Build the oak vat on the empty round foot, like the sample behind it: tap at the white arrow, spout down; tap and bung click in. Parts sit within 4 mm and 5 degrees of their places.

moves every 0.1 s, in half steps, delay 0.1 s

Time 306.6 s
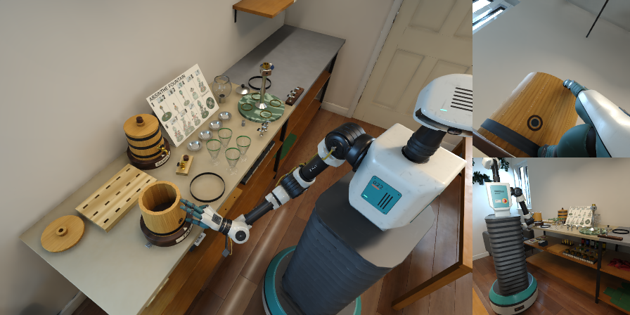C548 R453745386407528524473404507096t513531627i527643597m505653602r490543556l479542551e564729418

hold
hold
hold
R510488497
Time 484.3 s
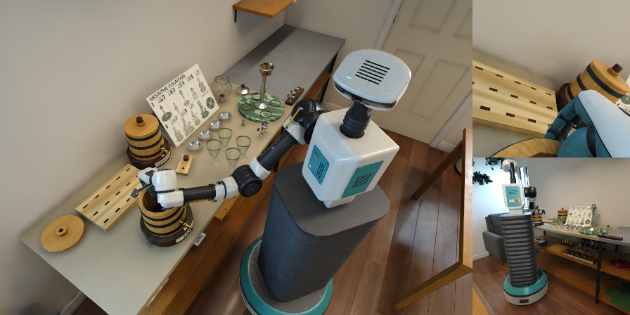C548 R410727407478597506432480570044t510482620i520540614m505541612r488588622l473588610e513708405

R485498471501460502500
R487498471500462500500
R489496470500462500500
R490494467501462502500
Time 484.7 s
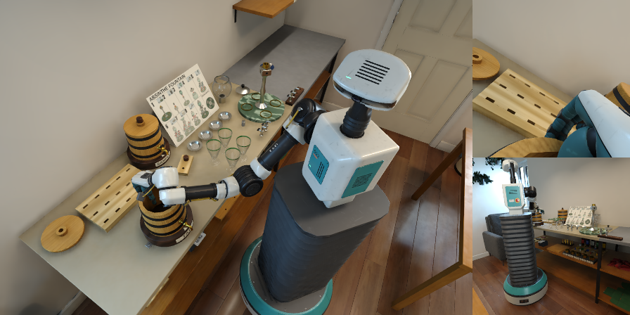C548 R407728402477597501417480551044t510482620i520540614m505541612r488588622l473588610e514709406

R495496468501462502500
R496498468498462501500
R496498468500462500500
R498496467500462500500
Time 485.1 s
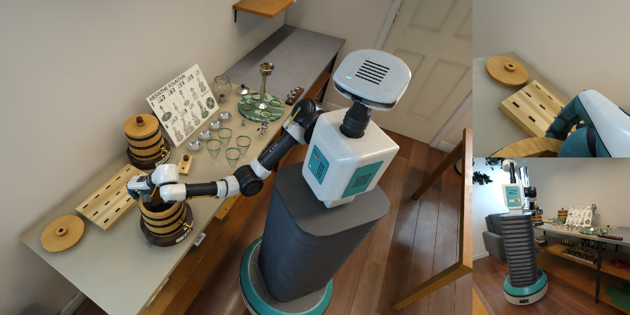C548 R405728395478597494405480524044t510482620i520540614m505541612r488588622l473588610e514709408

R502496466500462500500
R504496465498460501500
R507496467499460502500
R509496468501460502500
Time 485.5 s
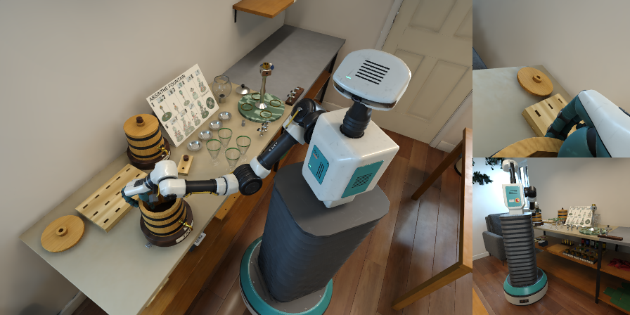C548 R405728389480597489402480500044t510482620i520540614m505541612r488588622l473588610e513709409

R511498467500462500500
R513496467500462500500
R515496468500462500500
R518498470500462500500
